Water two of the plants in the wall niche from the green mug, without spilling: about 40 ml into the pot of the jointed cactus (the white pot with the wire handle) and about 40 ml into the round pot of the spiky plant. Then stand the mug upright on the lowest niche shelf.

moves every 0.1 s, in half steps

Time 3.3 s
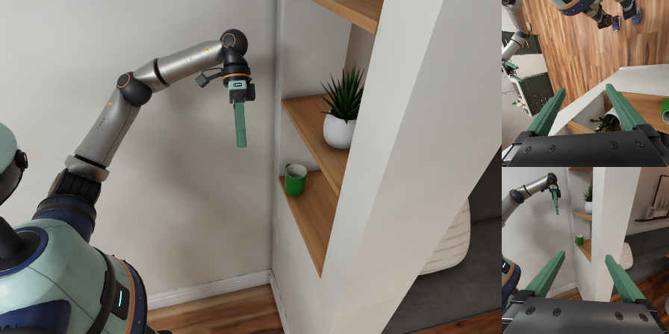C540 R510616262519516597597510479080e447657209 L490609392507577437490563577080e420586429

L578580471440488494500
L578582468441484496500
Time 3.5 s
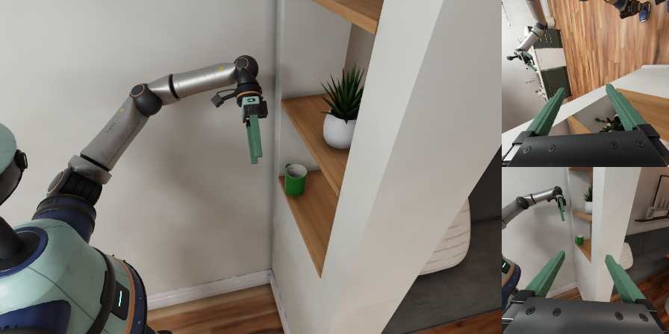C540 R510616262519516597597510479080e447657209 L499617389511561422489579560080e423597434

L572578466444480500500
L570578465442476503500e523606517
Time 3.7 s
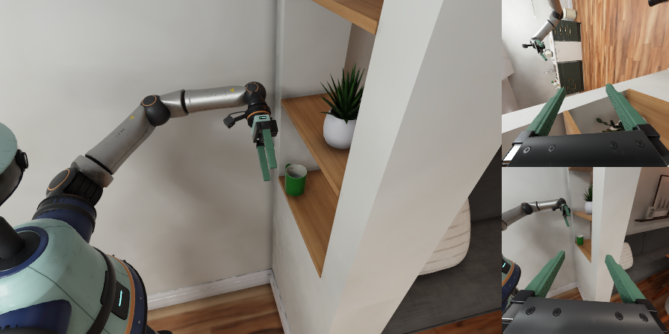C540 R510616262519516597597510479080e447657209 L507626386517544412485590541080e426607436

L568576465442474508500e519622510
Re498500499 L561572469443472511500e511626506
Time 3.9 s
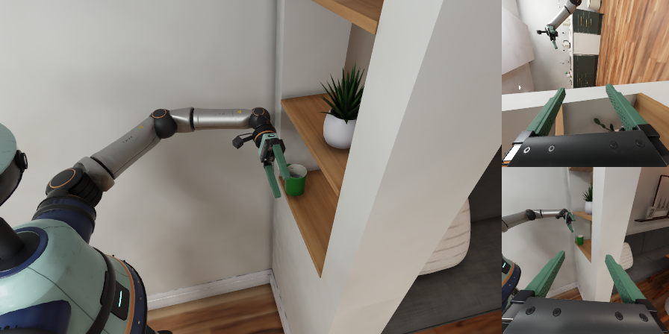C540 R510616261519516597597510479080e447657209 L514634382525524406480596519080e428620437

L552562478444468511500e495620502
L545552487445468514500e487616495
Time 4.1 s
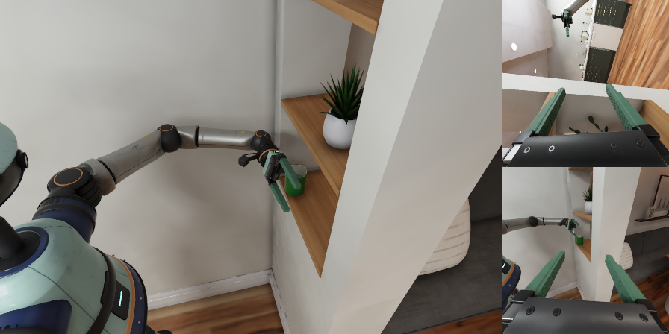C540 R510616262519516597597510479080e447657208 L519640380532510406476597502080e428633437

L539544503446468517500e481608490
L536542514447466520500e471602487
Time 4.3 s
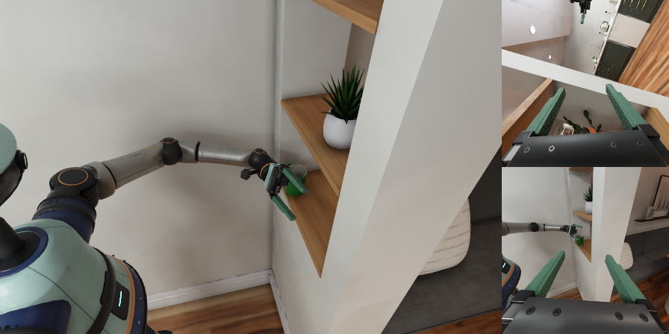C540 R510616262519516597597510479080e447657208 L524647380546490412471592474080e427645436

L528534533449464523500e459596488
L521532547451466524500e454588485
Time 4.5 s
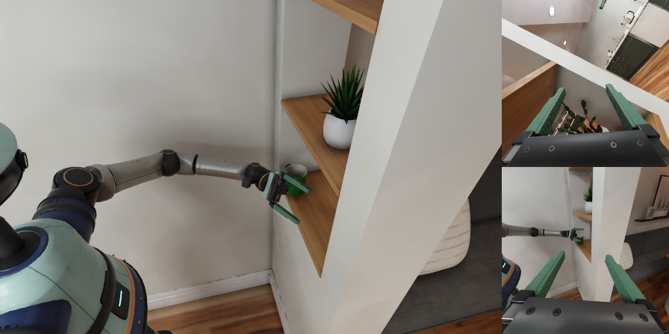C540 R510616262519516597597510479080e447657208 L528650383558479422468583454080e422655434

L516532560451464524500e448582482
L512532572453464525500e443576479
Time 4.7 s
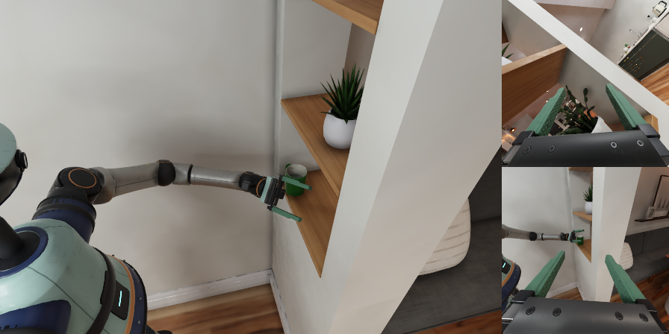C540 R510616262519516597597510479080e447657208 L529654389570471435468570436080e417664433

L503534585456464529500e439570479
R500500500 L496538595457462530500e435562477
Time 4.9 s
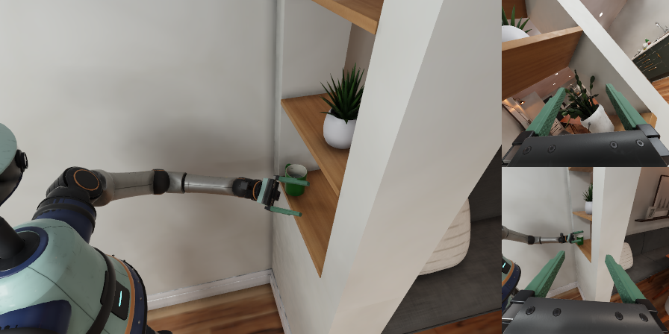C540 R510616262519516597597510479080e447657208 L530657398581470450471554421080e410671430

L487542602457462530500e434548484
L478546606459462531500e435532491
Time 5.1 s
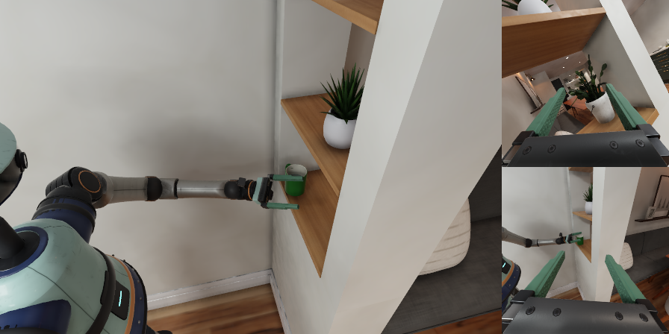C540 R510616262519516597597510479080e447657208 L529661406588472463476542412080e403677429

L470552609464462535500
L461558608467462537500
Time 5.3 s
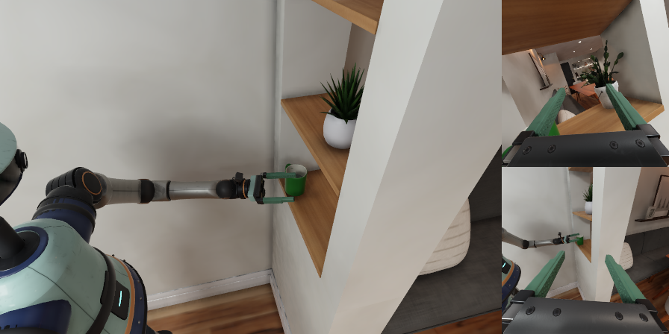C540 R510616261519516597597510479080e447656208 L526666418595479479485526405080e396678429

L455562603470464536500
L453564595474466536500
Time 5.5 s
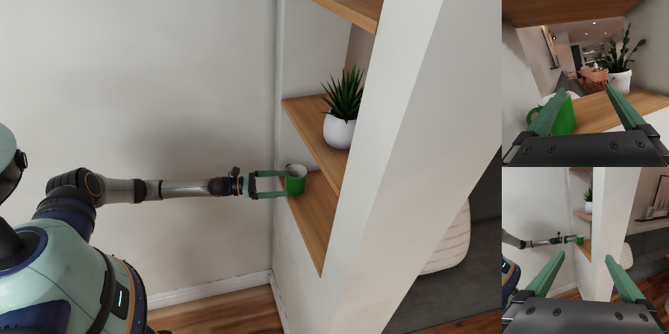C540 R510616261519516597597510479080e447657208 L520674432600494498499510400080e389678430

L457558577481472533500
L464550560488478528500
